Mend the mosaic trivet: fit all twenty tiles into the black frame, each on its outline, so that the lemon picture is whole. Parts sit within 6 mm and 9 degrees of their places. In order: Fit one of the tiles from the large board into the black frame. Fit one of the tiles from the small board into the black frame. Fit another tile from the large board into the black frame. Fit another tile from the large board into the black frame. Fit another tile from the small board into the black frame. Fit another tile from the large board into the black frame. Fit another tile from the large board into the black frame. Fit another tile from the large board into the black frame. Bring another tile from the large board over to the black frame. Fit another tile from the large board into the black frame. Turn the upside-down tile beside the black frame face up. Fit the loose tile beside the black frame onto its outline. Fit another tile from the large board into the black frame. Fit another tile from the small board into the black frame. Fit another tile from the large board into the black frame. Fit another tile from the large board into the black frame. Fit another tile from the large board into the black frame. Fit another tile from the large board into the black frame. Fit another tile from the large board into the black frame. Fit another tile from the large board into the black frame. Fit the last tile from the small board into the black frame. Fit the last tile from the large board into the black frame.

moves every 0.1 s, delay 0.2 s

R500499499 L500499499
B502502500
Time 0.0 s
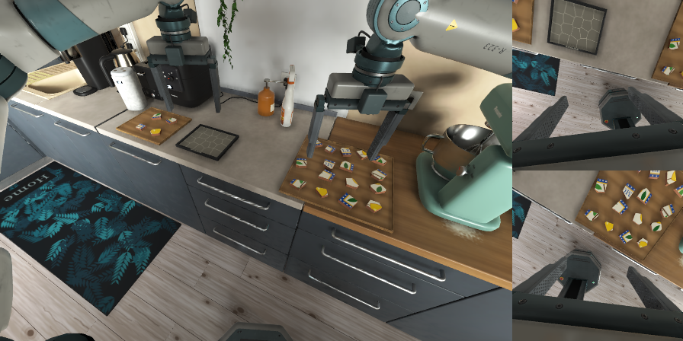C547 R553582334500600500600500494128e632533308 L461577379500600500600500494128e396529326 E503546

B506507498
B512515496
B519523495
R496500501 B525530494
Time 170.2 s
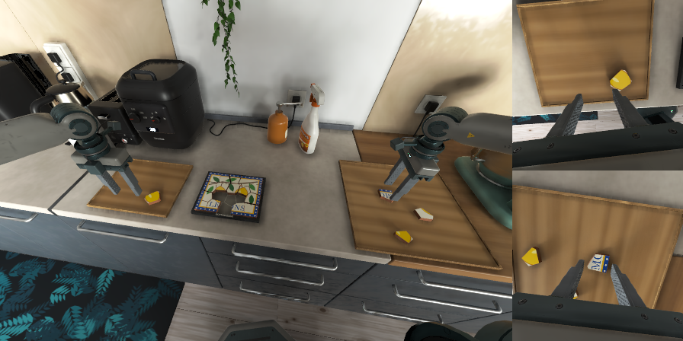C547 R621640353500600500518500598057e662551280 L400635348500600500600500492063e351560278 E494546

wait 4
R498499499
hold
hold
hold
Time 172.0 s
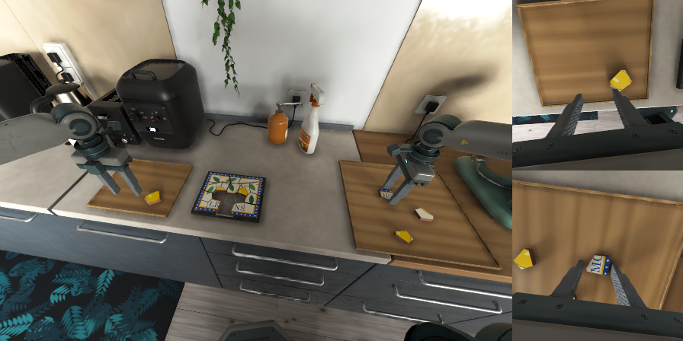C547 R621646353500600500518500598057e661552282 L400635348500600500600500492063e351560278 E494546

R500499499500500500460
R500499499500500500490
R499497499500500500490
R498489499500499500490e499495502
R494480498500496500500e499490501
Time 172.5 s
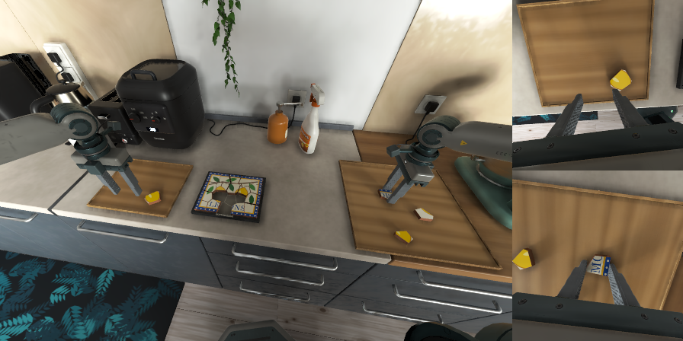C547 R621646353500600500518500598045e661552282 L400635348500600500600500492063e351560278 E494546

R482473498500489500500e498489504
R468472496500480500500e494488511
R450476495500470500500
R438483494500461500500
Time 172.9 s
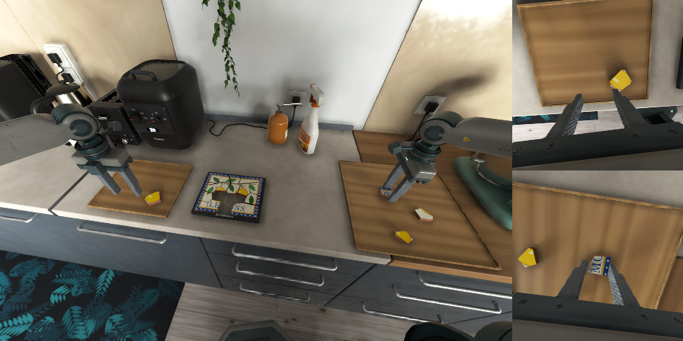C547 R618641353500600500512500599045e661550283 L400636348500600500600500492063e351561278 E494546

R428490493500455500500
R423495493500452500500e470487547
R420498492499450500500e465486551
R420499492499450501500e459487553
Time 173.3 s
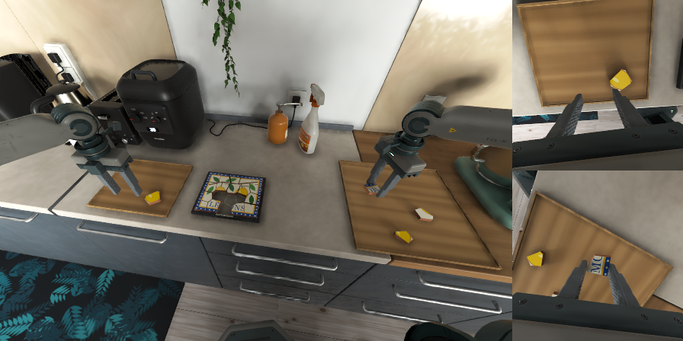C547 R598635351501600501468500595045e654546294 L400635348500600500600500492063e351560278 E494546

R420499492499449501500e455490553
R420499492500450501500e451493552
R420499491500449501500e444493552
R420499492500450501500e440494550
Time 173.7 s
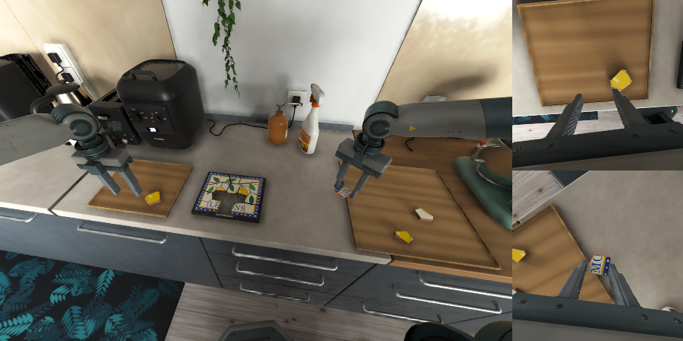C547 R572635349501600500421501562045e640542311 L400636348500600500600500492063e351560278 E494546

R420499492500449501500e437496547
R421499492500450501500e432499544
R421499492500449501500e429499540
R421499492500450501500e427501536
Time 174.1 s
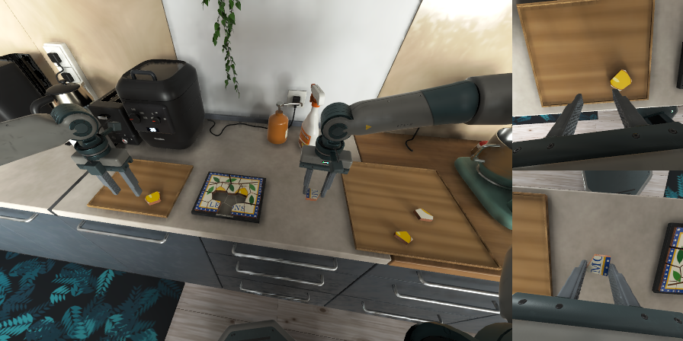C547 R546635347501600500400501508045e620540327 L400636348500600500600500492063e352561278 E494546

R420499493500450501500e427501531
R420500492500450501500e424505527
R421500493500449501500e423507522
R422502492500450501500e425508517
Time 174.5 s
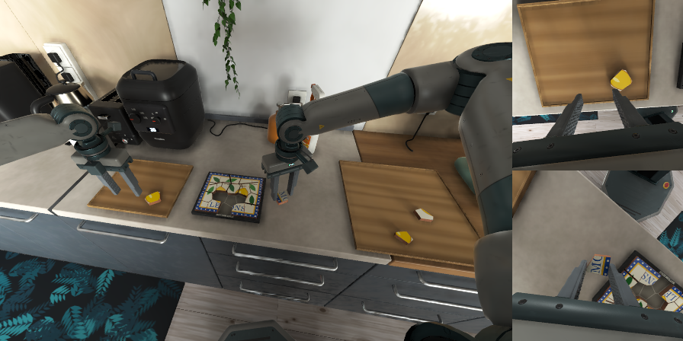C547 R519635345501600500412501452045e595540338 L400636348500600500600500492063e352561278 E494546

R427505493500452501500
R433509493500457501500
R444511494501464501500
R456512495501471501500
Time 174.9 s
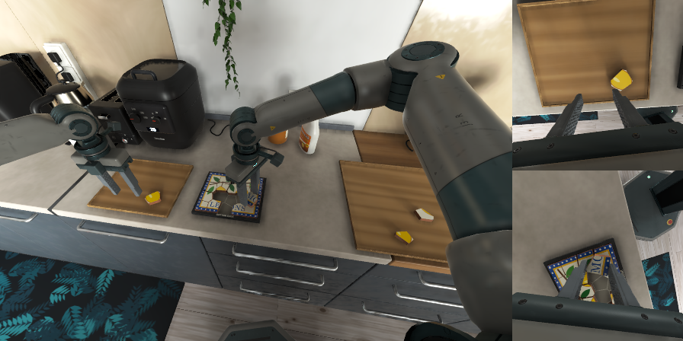C547 R494636343501600499452500413045e571542343 L400635348500600500600500492063e352560278 E494546

R471509497501480501500
R484506498500488501500
R493503498
hold
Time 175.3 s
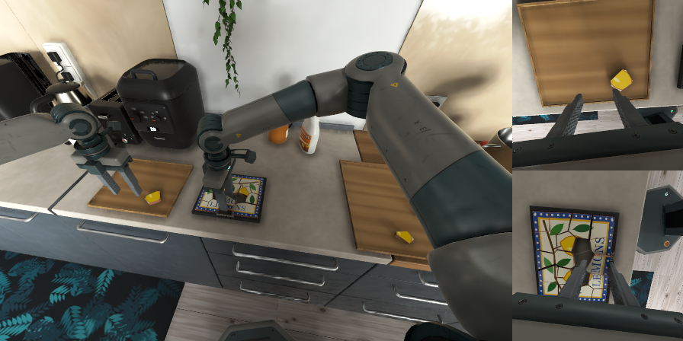C547 R479640341501600500482500402045e560546344 L400635348500600500600500492063e352560278 E494546

hold
hold
hold
hold
R502499499
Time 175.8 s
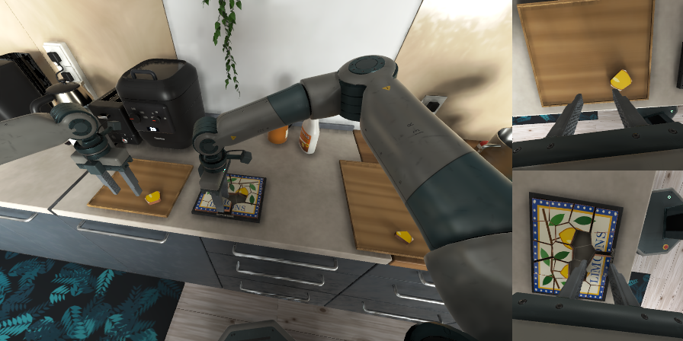C547 R478641341500600500485500401045e559547344 L400635348500600500600500492063e352560278 E494546

R503499499
hold
hold
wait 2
R502502499
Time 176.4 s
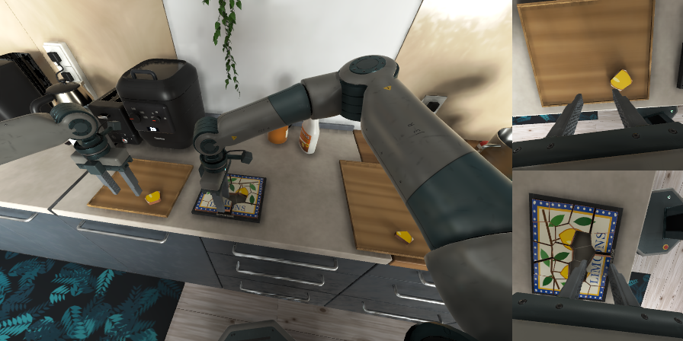C547 R478641341500600500485500401045e559547344 L400635348500600500600500492063e352560278 E494546

R502506499
R502510499
R502511500
R501510499
R500508498
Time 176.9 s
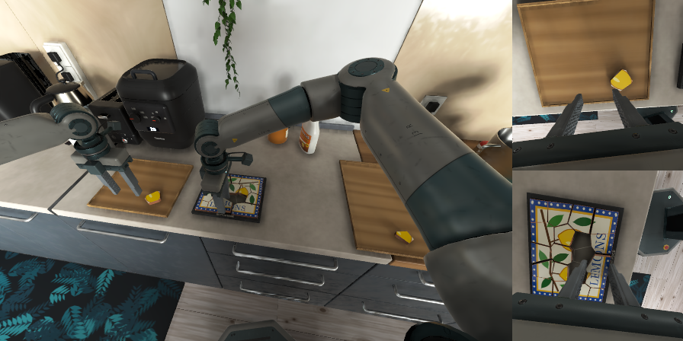C547 R479644341500600500484500401045e559549344 L400635348500600500600500492063e352560278 E494546

R500504497
hold
hold
hold
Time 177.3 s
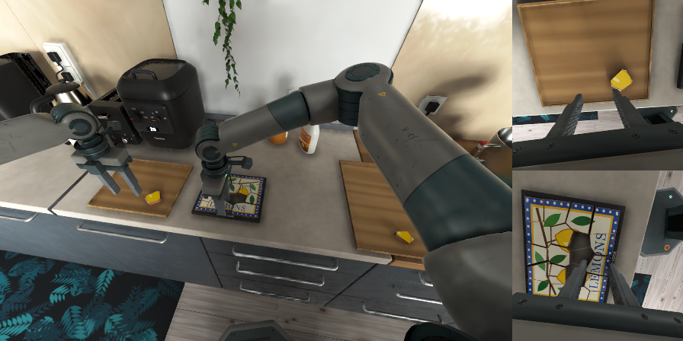C547 R478646341500600500484500401045e559550344 L400635348500600500600500492063e352560278 E494546

hold
R501499499500500500510
R501499499500500500505
hold
hold
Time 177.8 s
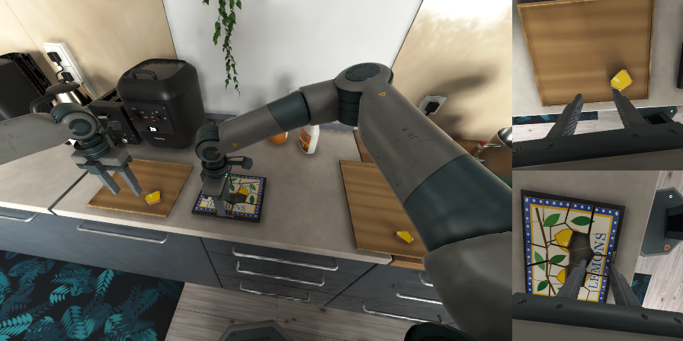C547 R478646341500600500484500401055e559550344 L400635348500600500600500492063e352560278 E494546

R501497499
R501492499
R502486499
R504481498
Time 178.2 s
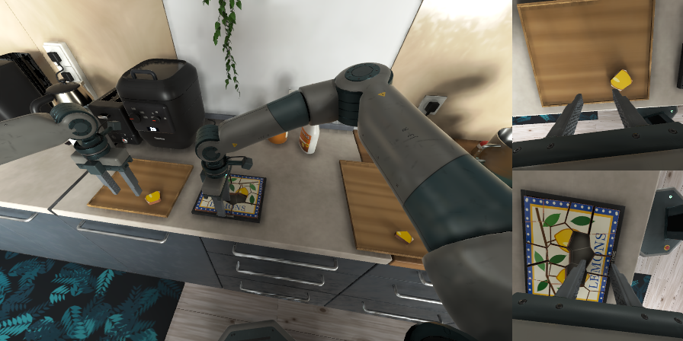C547 R478646341500600500485500401050e559550344 L400635348500600500600500492063e352560278 E494546

R514478496
R527478494500499500500e526483499
R544480492500498500500e542482498
R560485488500497500500e556485496
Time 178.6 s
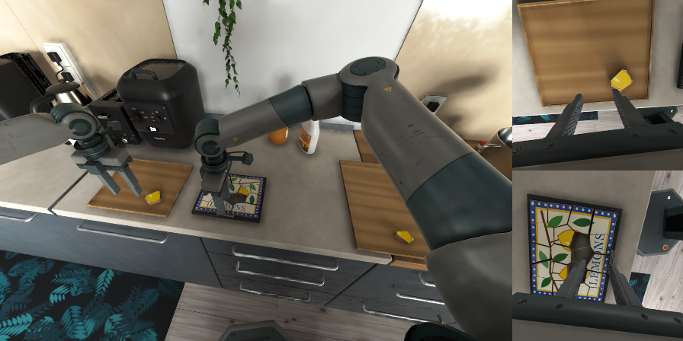C547 R481640340500600500485500401050e563545344 L400635348500600500600500492063e352560278 E494546

R573490486500497500500e568489492
R580495484500497500500e576492487
R584498483500497500500
R585499482500496499500
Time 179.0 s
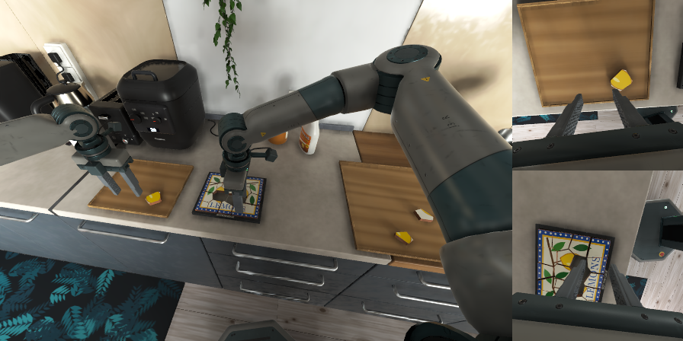C547 R500636337500600501488501401050e584541342 L400636348500600500600500492063e352561278 E494546

R585499482499496499500
R585499482499496499500e581501464
R586499482499497499497e582501456
R586499482500497499500e581502448
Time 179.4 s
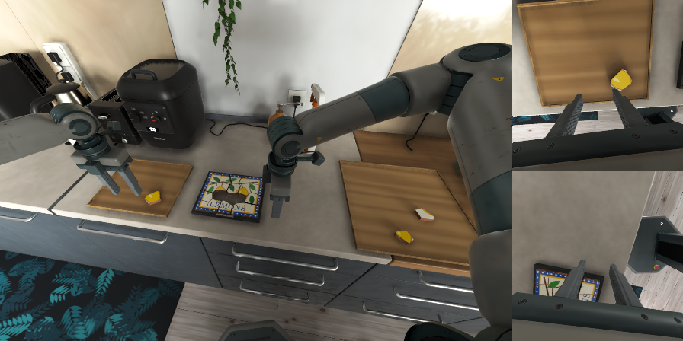C547 R527635332500600501492501400050e611541332 L400635348500600500600500492063e352560278 E494546

R586500482500497499500e582506439
R585500482500496500500e578510430
R585500483e576513421
R585500482499497499500e569517416
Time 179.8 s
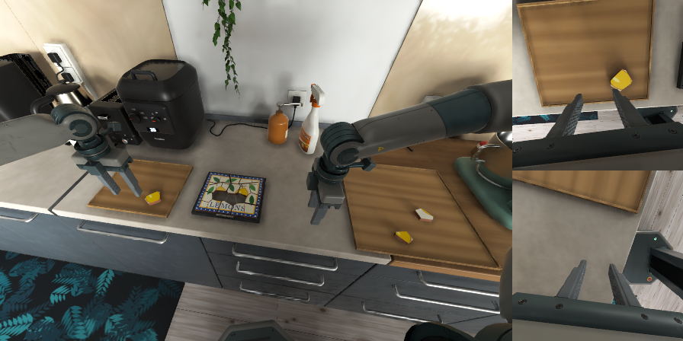C547 R555635326500600501496501400047e639542313 L400636348500600500600500492063e351561278 E494546

R586500483499497499500e561521410
R585501483500496499500
R583504483500496499500
R577508484
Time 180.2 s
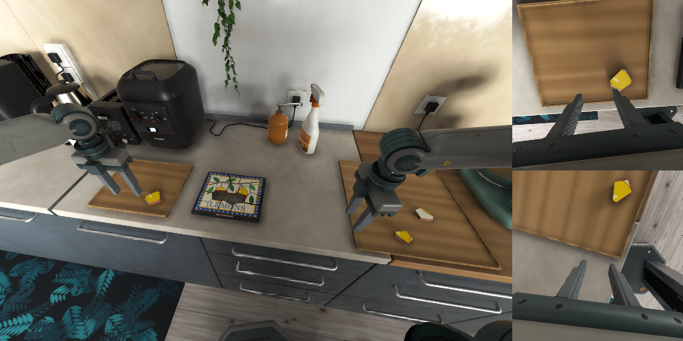C547 R583635321499600500500500400047e661549282 L400636348500600500600500492063e351561278 E494546

R567510486500497498500
R555512489
R541511492
R527508496500499499500
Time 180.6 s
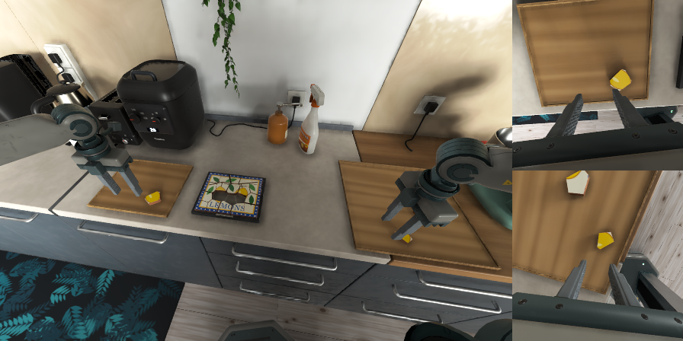C547 R607638316499600500503500400047e669559256 L400636348500600500600500492063e351561279 E494546

R515504498
hold
hold
hold
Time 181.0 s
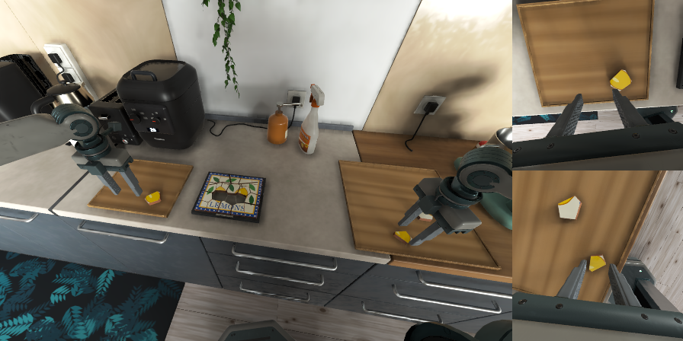C547 R616641315500600500505500400047e670561250 L400636348500600500600500492063e351561279 E494546

hold
hold
hold
R498499499
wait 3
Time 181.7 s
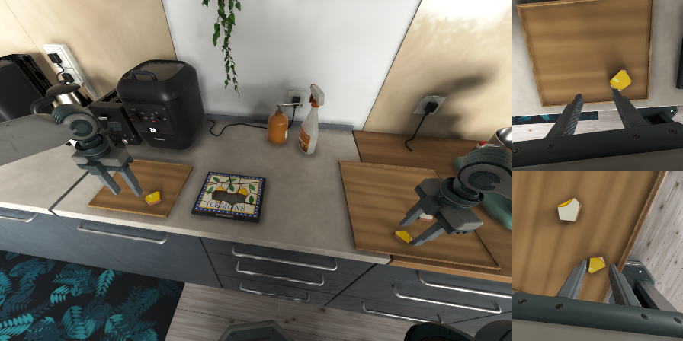C547 R616641315500600500505500400047e670561250 L400636348500600500600500492063e351561279 E494546

hold
R499508499
R499516498
R500518498
R500513499
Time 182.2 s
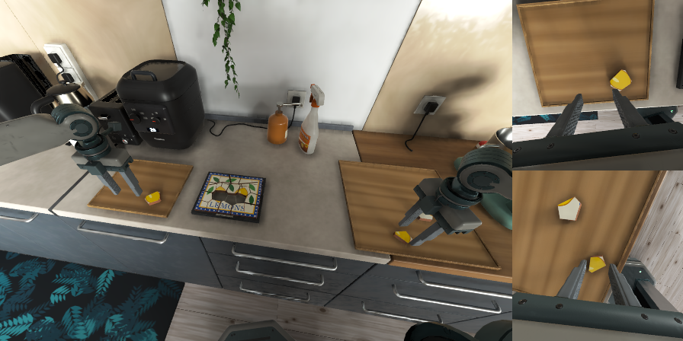C547 R616642315500600500505500400047e670561251 L400636348500600500600500492063e351561279 E494546

hold
R500502499500500500460
R500499499500500500460
R500499499500500500461
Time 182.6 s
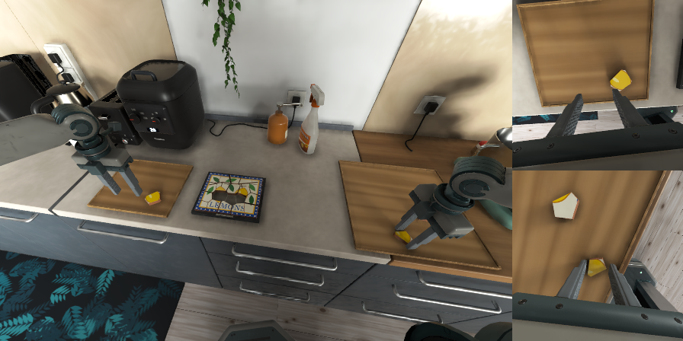C547 R616647314500600500505500400047e670560251 L400636348500600500600500492063e351561279 E494546

hold
R499498499 L501499499
R498489500 L506500500
R493480501500501500500 L513502501
R481473505500503500500 L525505503
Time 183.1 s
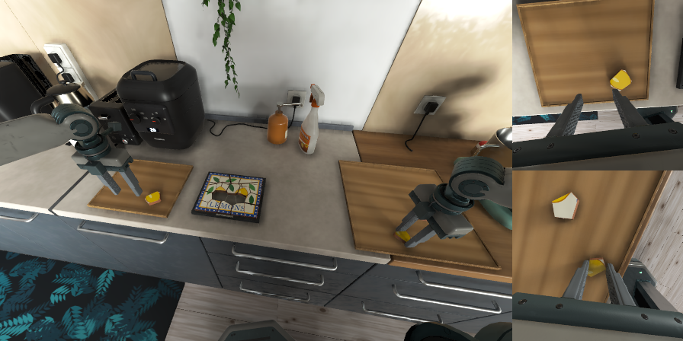C547 R616646314500600500505500400036e670560251 L400636348500600500600500492063e351561279 E494546

R466473508500504500500 L534509505
R448477514500506500500 L535511506
R434483518500507500500 L530512506
R423490520500508500500e469473591 L520509503
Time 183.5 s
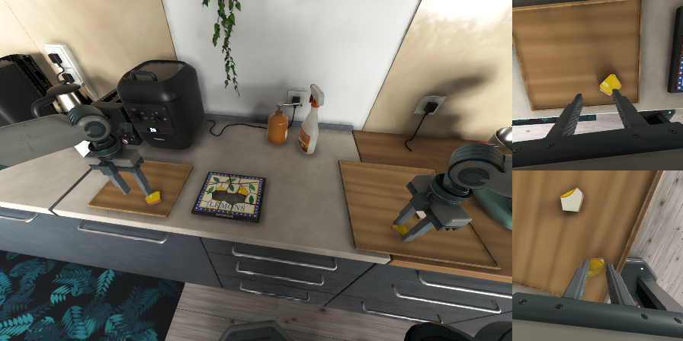C547 R607638317500600500501500400036e668557261 L409638350500600500600500492063e355563285 E494546

R417495521500509500500e457473598 L512507501
R414497521500509501500e447476597 L505503499
R413498522500510501500e439481593
R413499522500510501500e431485587
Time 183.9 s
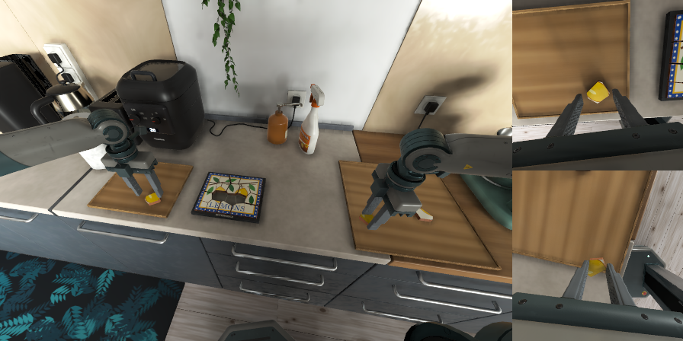C547 R581635324501600500491500400036e656548291 L415641351499600500600500492063e358564288 E494546

R414499522501510501500e425489579
R414500522501509501500e423493570
R414499523501509501500e419497562
R414499523500510501500e418499554
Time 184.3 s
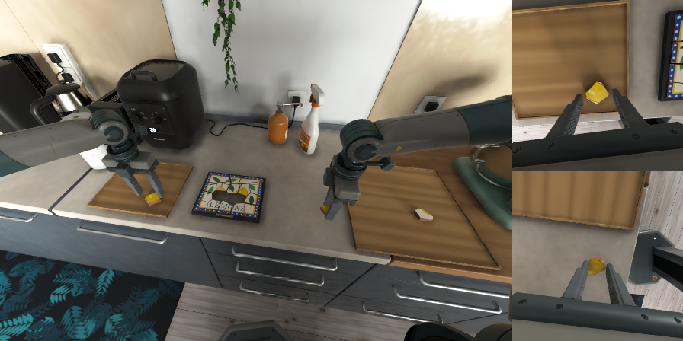C547 R553635332501600500480500402036e632544319 L415641351500600500600500492063e358564288 E494546

R414499523501510501500e418500546
R414501523501510501500e416502539 L501499499
R415502523501509501500e417505532
R420505522501509501500e421508525
